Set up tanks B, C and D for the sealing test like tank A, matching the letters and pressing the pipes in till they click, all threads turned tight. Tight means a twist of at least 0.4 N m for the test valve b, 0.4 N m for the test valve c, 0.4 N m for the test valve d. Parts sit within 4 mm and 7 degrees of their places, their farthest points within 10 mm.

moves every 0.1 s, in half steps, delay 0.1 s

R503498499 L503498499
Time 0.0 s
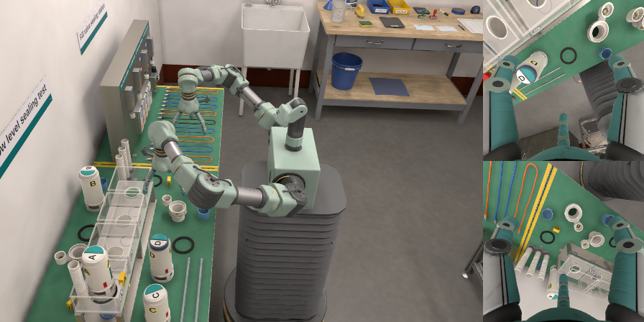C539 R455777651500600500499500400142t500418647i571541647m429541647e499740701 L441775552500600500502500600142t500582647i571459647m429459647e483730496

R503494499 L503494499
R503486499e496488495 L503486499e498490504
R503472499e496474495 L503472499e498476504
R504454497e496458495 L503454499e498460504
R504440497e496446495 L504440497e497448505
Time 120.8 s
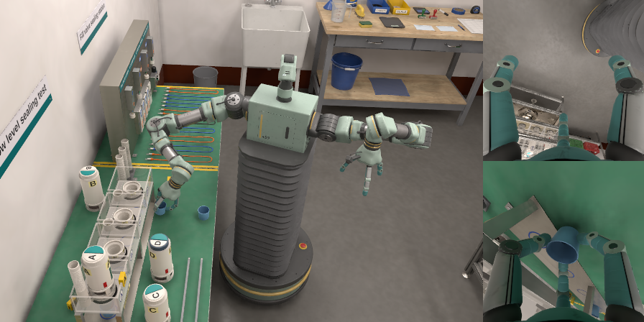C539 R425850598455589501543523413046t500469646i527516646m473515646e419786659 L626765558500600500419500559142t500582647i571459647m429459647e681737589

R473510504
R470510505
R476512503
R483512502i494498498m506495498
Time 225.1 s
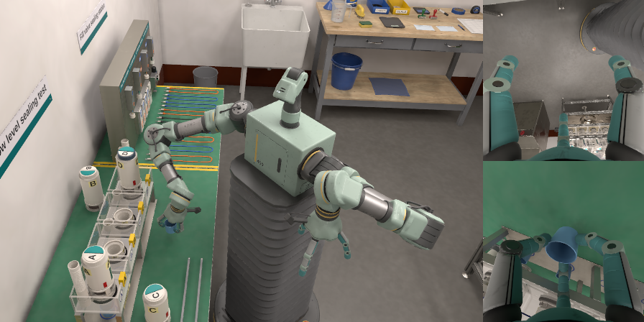C539 R441842562475594524474517405045t500470647i525514646m472516646e427761608 L564731441500600500456500590142t500582647i571459647m429459647e623703440

B482478583
B483478582
B483478579
B484480575
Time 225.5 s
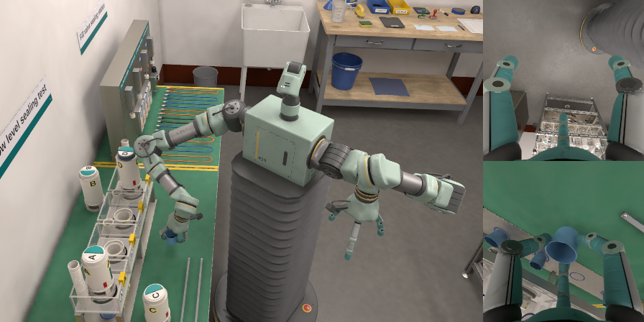C539 R444842547470594517497517402046t500470647i525515646m472517646e420761589 L592731459500600500436500577142t500582647i571459647m429459647e650703471

B485482568
B487484560
B489487550
B491490540
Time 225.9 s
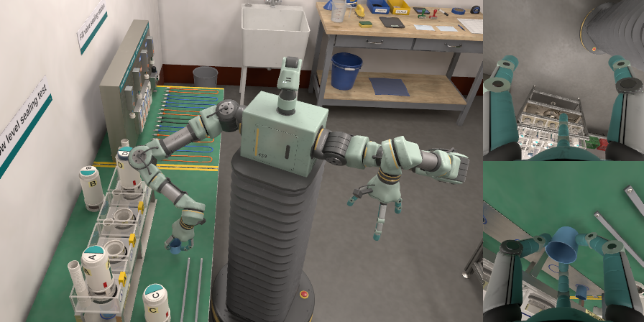C539 R449842536467594512515517403046t500470647i525515646m472517646e418761572 L610731477500600500423500564142t500582647i571459647m429459647e666703501

B494493528
B496496516
hold
hold
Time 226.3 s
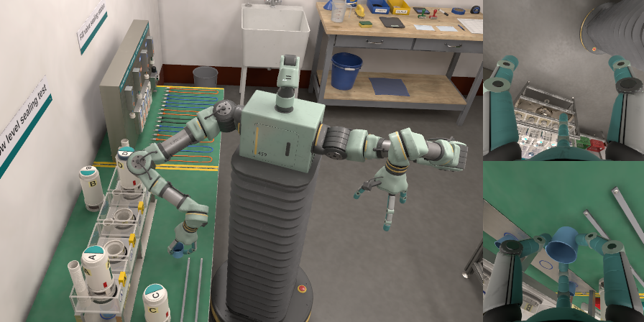C539 R452842532466594509522517404046t500470647i525515646m472517646e418761564 L617731485500600500419500558142t500582647i571459647m429459647e671703515

hold
hold
hold
hold
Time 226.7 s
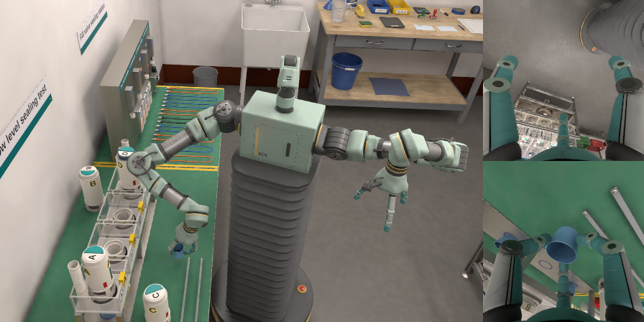C539 R452842532466594509522517404046t500470647i525515646m472517646e418761564 L617731484500600500419500558142t500582647i571459647m429459647e672703516

R479500484501492503500
R455504461501482507500
R425506432503472513500
R406510415502464517500
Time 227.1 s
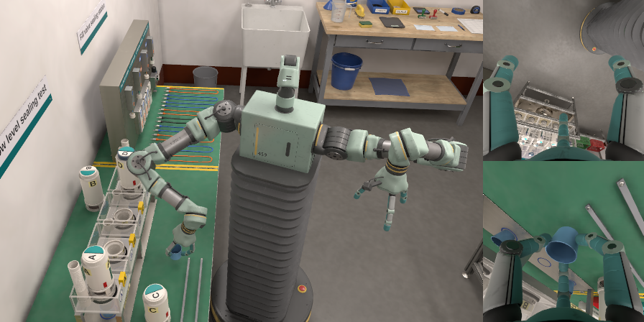C539 R448843529464593508526518405046t500470647i525515646m472517646e418761564 L617731485500600500419500558142t500582647i571459647m429459647e672703516

R394516418502464517500
R393524433502468514500
R407528458
R425528479
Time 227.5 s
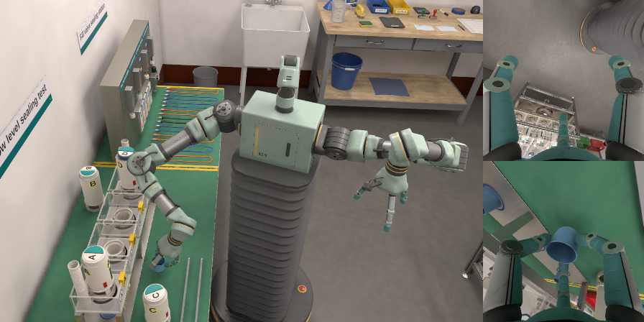C539 R431846516456590502542523412046t500470647i525515646m472517646e418761564 L617731484500600500419500558142t500582647i571459647m429459647e672703516

R449520494
R469514500
hold
hold
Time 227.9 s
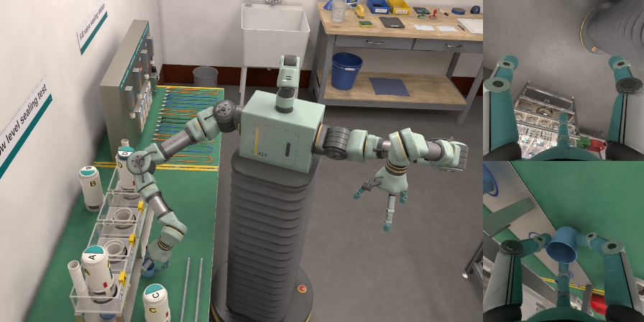C539 R425849514455589501543523413046t500470647i525515646m472517646e418762565 L617731484500600500419500558142t500582647i571459647m429459647e672703516

hold
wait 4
R490500502
R481504502
R472508501
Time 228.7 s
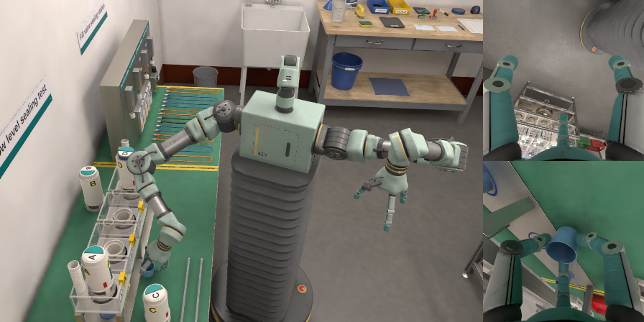C539 R423850514455589501543523413046t500470647i525515646m472517646e417762566 L617731484500600500419500558142t500582647i571459647m429459647e672703516

R472510501
R477512501
R483512502
R490508502499498502500
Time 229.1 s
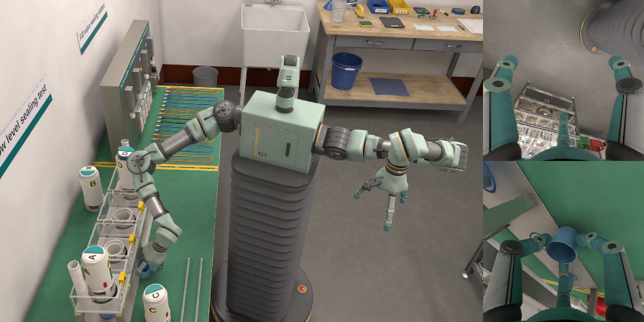C539 R420852514455589501543523413046t500470647i525515646m472517646e417763567 L617731484500600500419500558142t500582647i571459647m429459647e672703516

Rt500505499i498499500m506495498
Rt500502500i499500500m502498500
Rt500499500i501500500m499500500
Rt500498500i502501500m498501500
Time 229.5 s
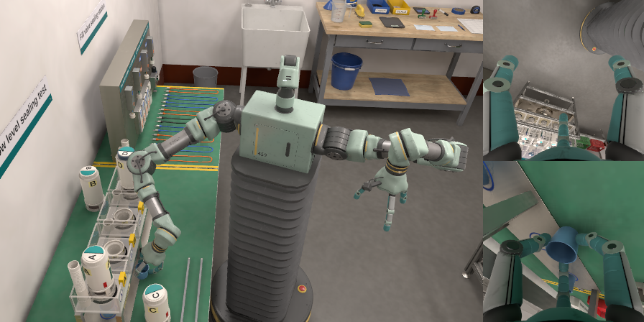C539 R419853514454589500544523413047t500469647i526515646m471517647e417763567 L617731484500600500419500558142t500582647i571459647m429459647e672703516

Rt500497500i503502500m497501500
Rt500496500i504503500m496502500
Rt500491500i508505500m493504500
Ri508504500m495503500
hold
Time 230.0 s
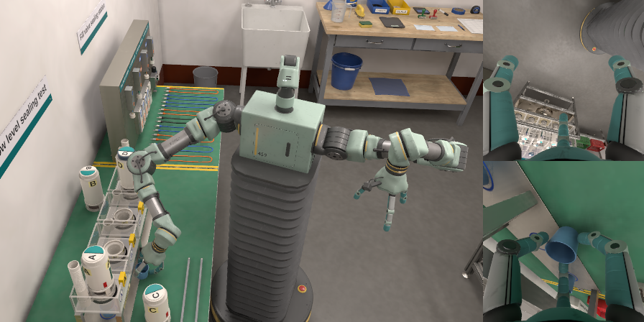C539 R419853514454589500544523413057t500463647i530518646m467519647e417763567 L617731484500600500419500558142t500582647i571459647m429459647e672703516

hold
R501496503
R508486502
R517476502
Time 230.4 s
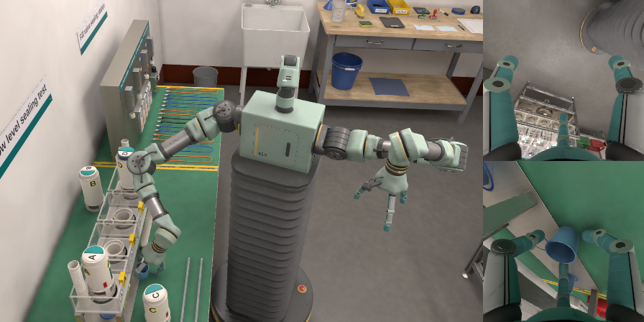C539 R419852514454589500544523413067t500458647i536521646m464521647e417763567 L617731484500600500419500558142t500582647i571459647m429459647e672703516

R530468502
R540468501
R549474501499500502500
R552484500499500506500t500505500i497498501m504498500
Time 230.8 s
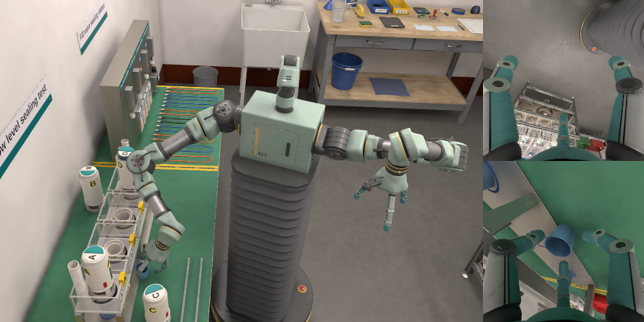C539 R423849514454589500544523413067t500458647i536521646m464521647e417762566 L617731484500600500419500558142t500582647i571459647m429459647e672703516

R542494501501500512500t500513500i490494501m511494500
R528500503501502516500t500513500i490494500
R516504504502500519500t500513500i489494500m511494500
R510506503501500521500t500513500i488494500m511493500
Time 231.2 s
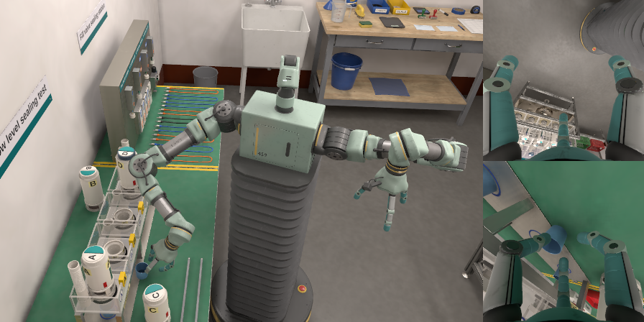C539 R429848514449586500542525413046t500470647i528516647m473516647e419763562 L617731484500600500419500558142t500582647i571459647m429459647e672703516

R506506501500500522500t500513500i489494500m511493500
R505508503500500522500t500506499i490494499m509494499
R505508503500500522500t500504499
R505506503500500522500t500504498i497498498m503498498
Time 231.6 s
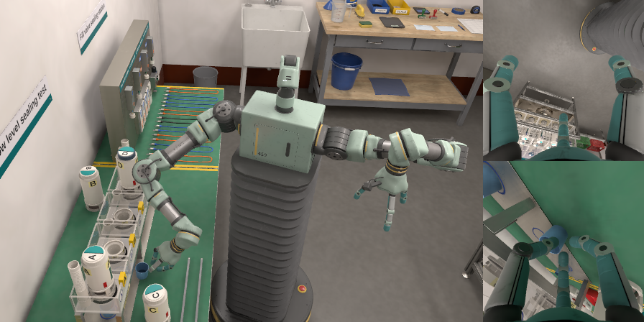C539 R430849514440580500539530413019t500483647i516509647m484509647e423766559 L617731484500600500419500558142t500582647i571459647m429459647e672703516

R506506501500500522500t500507498i495497497m506497497
R508506502500500522500t500501500i499499500m501500500
R508508502501500521500t500501499i495497498m504498498
R507508504501500521500t500497502i502501502m498501502e534520470
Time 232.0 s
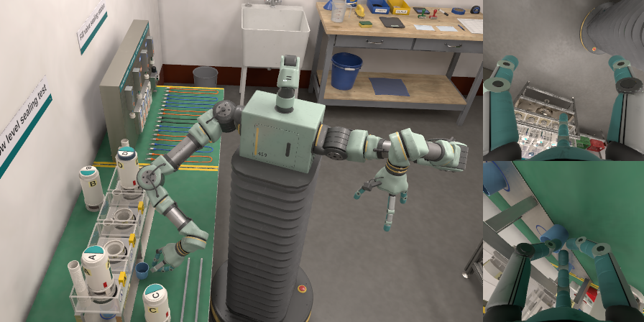C539 R431850514431572500535534413011t500487645i512507645m488507645e427770555 L617731484500600500419500558142t500582647i571459647m429459647e672703516

R505508503500500522500t500498501
R505506503500500522500i503502502
R505506503500500522500
R505508503501500521500
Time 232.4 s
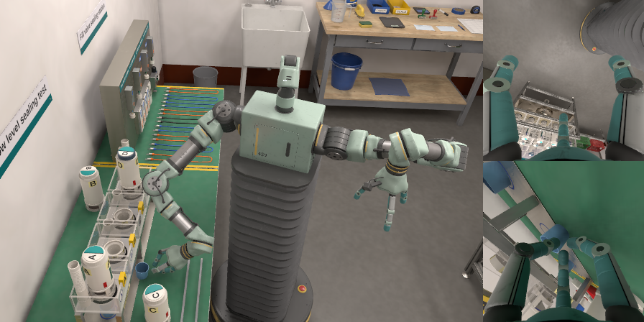C539 R432851514423563500531538413014t500485646i513507646m487508646e432773551 L617731484500600500419500558142t500582647i571459647m429459647e672703516

R502510501500500518500
R499514502501500516500
R496512503
R496508503501500507500
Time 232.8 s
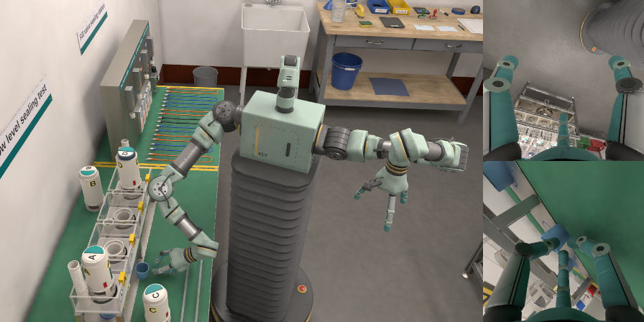C539 R432853514417556501527541413015t500485646i513508647m487508646e437777549 L617731484500600500419500558142t500582647i571459647m429459647e672703516

hold
hold
hold
hold
hold
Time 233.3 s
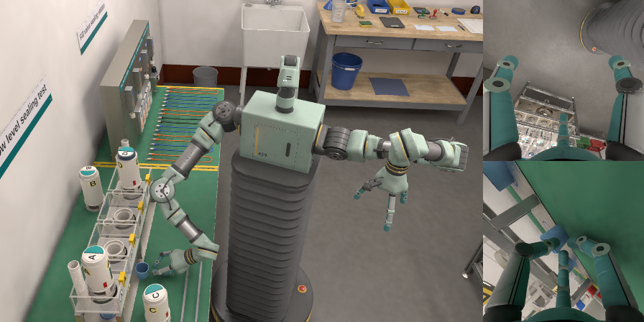C539 R432854514416554501526542413015t500485646i513508647m487508646e439778548 L617731484500600500419500558142t500582647i571459647m429459647e672703516

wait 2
R489498503
R480498503
R473498504
R471498503
R470498502
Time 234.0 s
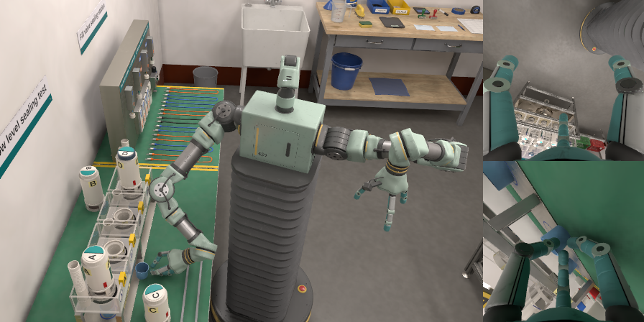C539 R429854514416554501526542413015t500485646i513508647m487508646e438778549 L617731484500600500419500558142t500582647i571459647m429459647e672703516

R467496503
R462496503
R458498503
R453498503
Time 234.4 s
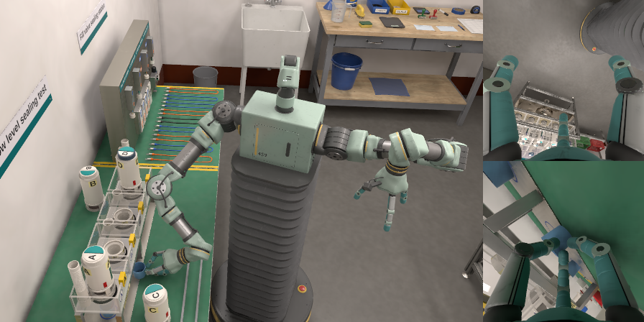C539 R424854514416554501526542413015t500485646i513508647m487508646e435776550 L617731484500600500419500558142t500582647i571459647m429459647e672703516

R448498505
R446496504
R445496503
R445498503
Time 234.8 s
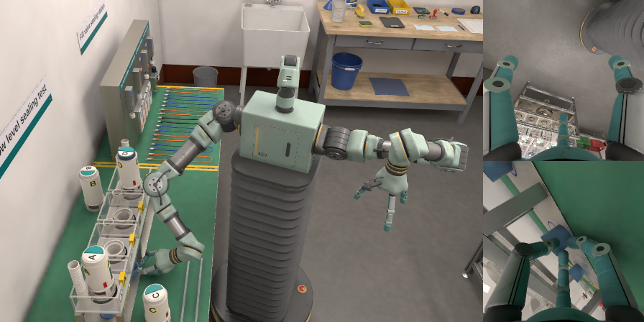C539 R416854514416554501526542413015t500485646i513508647m487508646e432775553 L617731484500600500419500558142t500582647i571459647m429459647e672703516

R447498502
R451498504
R458498503
R467498503
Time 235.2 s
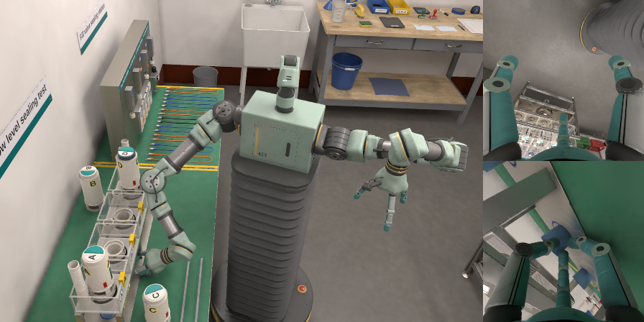C539 R408854514416554501526542413015t500485646i513508647m487508646e429773555 L617731484500600500419500558142t500582647i571459647m429459647e672703516

R476498503e495490497
R485498503
hold
hold
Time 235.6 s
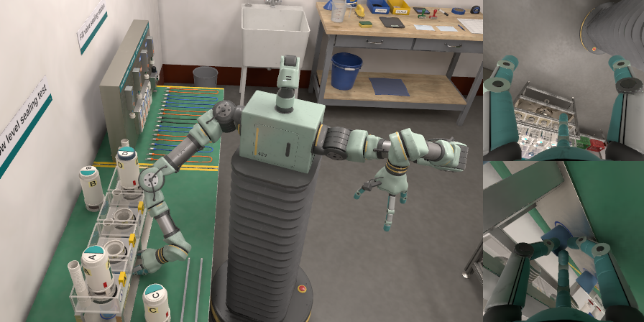C539 R405854514416554501526542413015t500485646i513508647m487508646e428772555 L617731484500600500419500558142t500582647i571459647m429459647e672703516

hold
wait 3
R520496501
R544492502
R583488500
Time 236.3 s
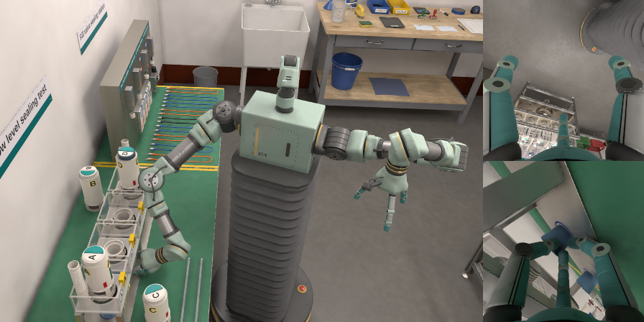C539 R405854514416554501526542413015t500485646i513508647m487508646e428771555 L617731484500600500419500558142t500582647i571459647m429459647e672703516

R611482499
R625468497e538516466
R623448496498500499500t500496500i504502500m496502500e532500460
R593414494499500497500t500487500i511506500m489507500
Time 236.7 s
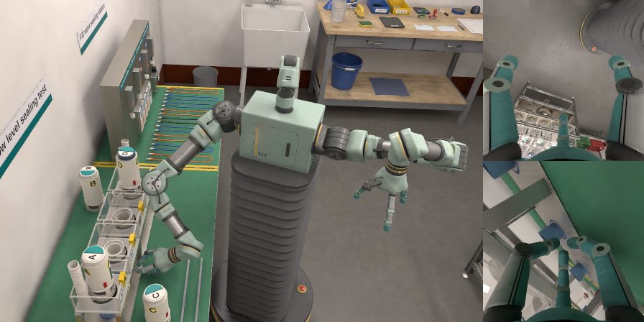C539 R421851514416554501526542413015t500485646i514508647m487508646e433774551 L617731484500600500419500558142t500582647i571459647m429459647e672703516

R557382489499498493500t500479500i518510500m482510500e485424459
R528358481499498488500t500475500i522513500m478513500e467386460
R515352472500496482500t500474500i524514500m476514500
R509362457501496471500t500477500i521513500m478512500
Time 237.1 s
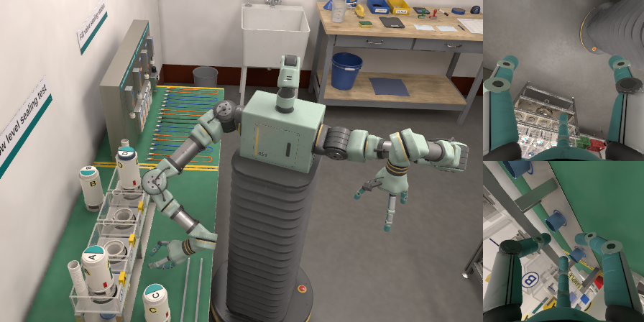C539 R431837512418557500528541413052t500465647i529516647m471517647e431765546 L617731484500600500419500558142t500582647i571459647m429459647e672703516

R508380441501494462500
R508410428501492455500
R510436420501490451500
R507460416502490449500m499501500
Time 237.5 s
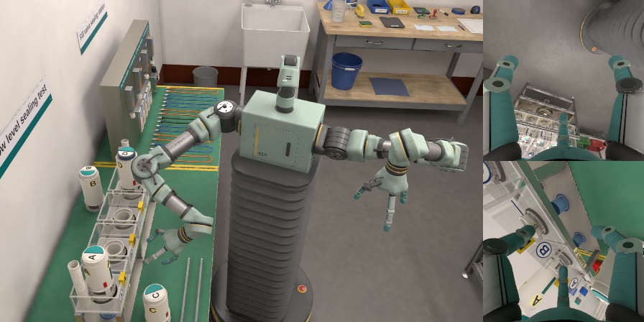C539 R433818504429570498537536414098t500442647i549529647m450528647e425750546 L617731484500600500419500558142t500582647i571459647m429459647e672703516

R508474414503490447500i501500500e495518513
R506482415503490447500e504526505
R507486416503488447500
R507488416503488447500
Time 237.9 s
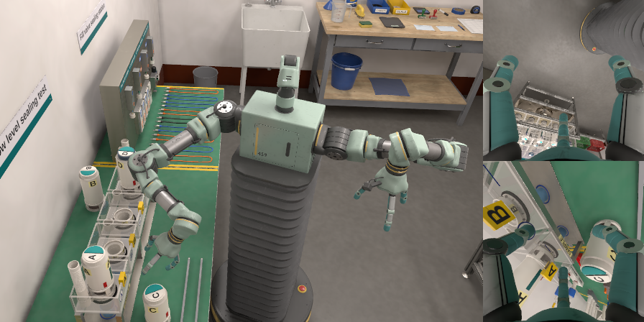C539 R435814491450587497550525417100t500442647i550529647m450529647e423751548 L617731484500600500419500558142t500582647i571459647m429459647e672703516

R507490416504488448500
R507490416504488448500
R509492417503490450500
R507492429504490457500
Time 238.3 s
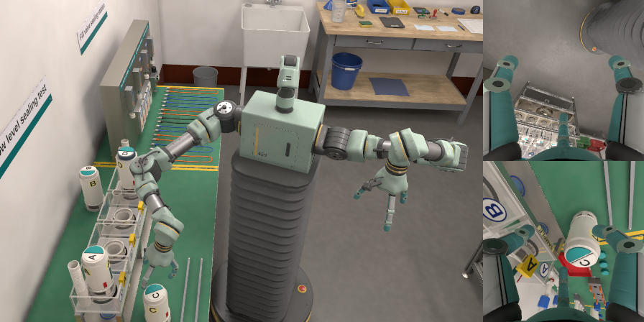C539 R438813478476597498559513421100t500442647i550529647m450529647e426753545 L617731484500600500419500558142t500582647i571459647m429459647e672703516

R506494445504492466500
R503494463503494477500
R502494479501496485500
hold
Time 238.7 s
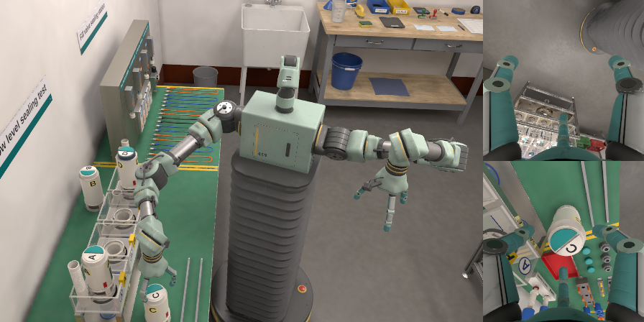C539 R439812467497600500564502424100t500442647i550529647m450529647e432752538 L617731484500600500419500558142t500582647i571459647m429459647e672703516

hold
hold
hold
hold
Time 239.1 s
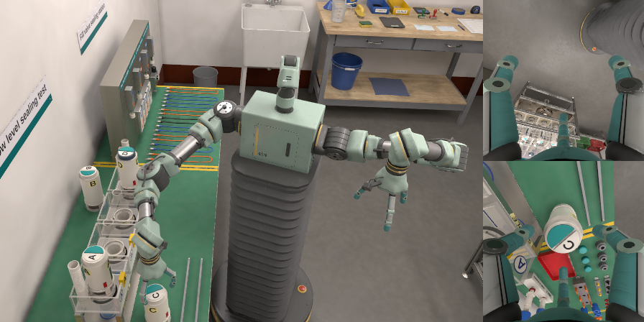C539 R440812466500600500565500424100t500442647i550529647m450529647e434752537 L617731484500600500419500558142t500582647i571459647m429459647e672703516

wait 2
R500524504500502500500
R498552504
R500584504
R498600504
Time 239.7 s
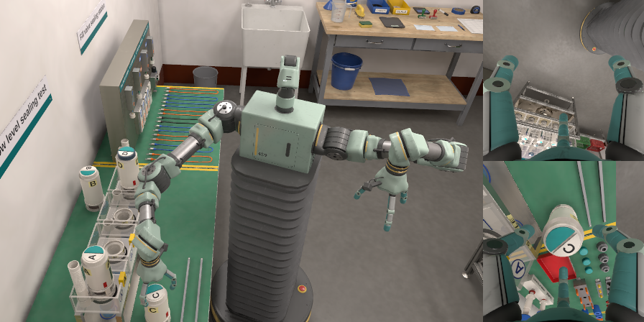C539 R440818466500600500565500424100t500442647i550529647m450529647e435755536 L617731484500600500419500558142t500582647i571459647m429459647e672703516

R500600504
R498588504
R500562504
R498538504
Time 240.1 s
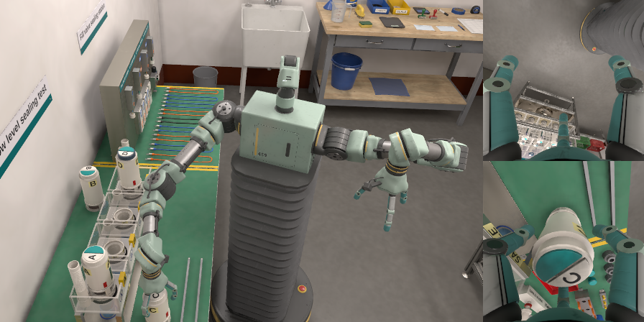C539 R439831466500600500564500424100t500442647i550529647m450529647e439761536 L617731484500600500419500558142t500582647i571459647m429459647e672703516

R500518504
hold
hold
Rt500504500i497498500m503498500
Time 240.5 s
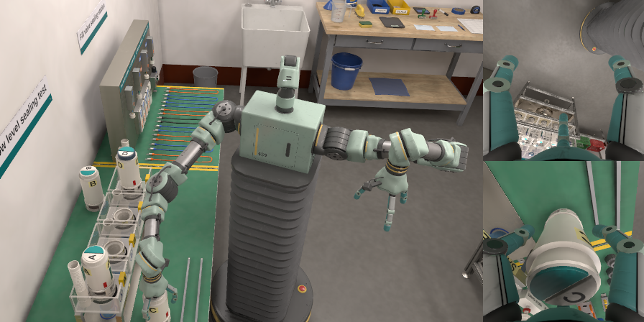C539 R439835466500600500564500424100t500442647i550529647m450529647e441764536 L617731484500600500419500558142t500582647i571459647m429459647e672703516

Rt500512500i490494500m510494500
hold
Rt500508500i490494500m510494500
Ri496498500m504498500
Rt500499500i499500500m501500500
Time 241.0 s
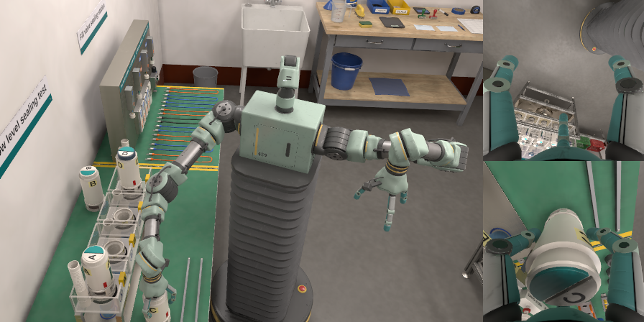C539 R439835466500600500564500424079t500453647i541524647m458524647e441764536 L617731484500600500419500558142t500582647i571459647m429459647e672703516

Rt500520496i475486493m525486493
Rt500539486i454474476m547473476
Rt500551475i443467458m558467458
hold
Rt500547477i445468460m556468460
Rt500545479i446468462m554468463
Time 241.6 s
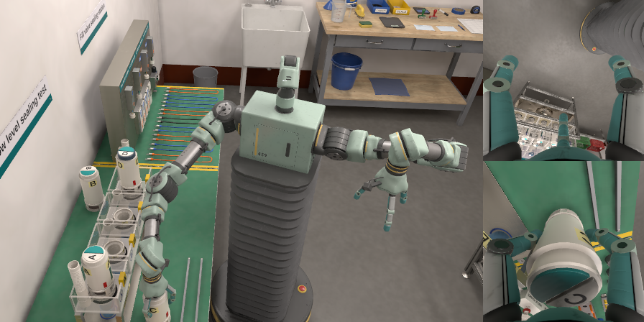C539 R439836466500600500564500424074t500457646i539523646m460524646e441764536 L617731484500600500419500558142t500582647i571459647m429459647e672703516

Rt500543481i447469464m553468465
Rt500542481i447469465m553468466
Rt500542482i448469466
hold
Rt500541483i448470467m552469467
R500494504
R500492504
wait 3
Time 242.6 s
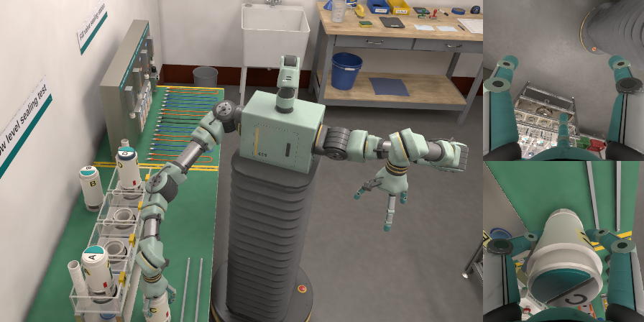C539 R439835466500600500564500424074t500457646i539523646m460523646e440764536 L617731484500600500419500558142t500582647i571459647m429459647e672703516

hold
R500482504
R501466507
R501438525500496500500
R501416550500490500500
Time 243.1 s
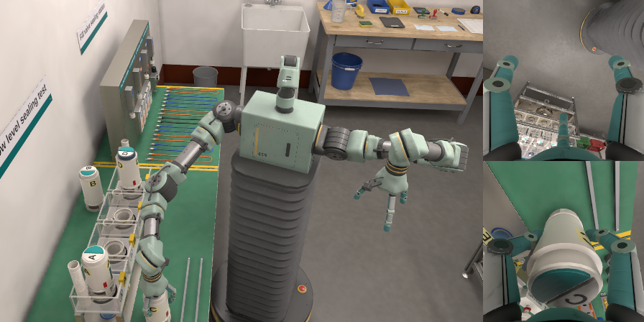C539 R439833466500600500564500424074t500457646i539523646m460523646e438762537 L617731484500600500419500558142t500582647i571459647m429459647e672703516

R501400577500484500500i449470468m552470468
R500394597500480500500
R497390606500478500500
R492390611500478500500
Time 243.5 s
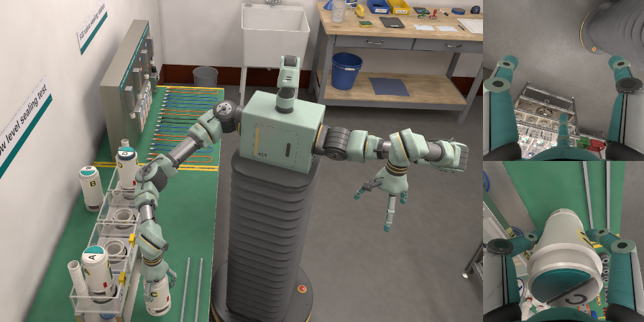C539 R440821475500600500569500428074t500457646i539523646m460524646e429758545 L617731484500600500419500558142t500582647i571459647m429459647e672703516

R489390612501478498500
R486390610501476498500
R481390610503476499500
R478390608503476499500
